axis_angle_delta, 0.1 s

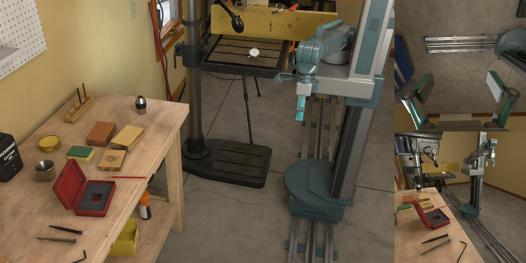R 178 718 202, 0 0 -100, 1 -100 0, 96. Base. Camera 174 1948 954, 25 -78 -58, -96 -29 -2

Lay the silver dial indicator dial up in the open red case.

position: 2.8 -3.8 -0.7; rotation: 0.00 0.00 1.00 2.0
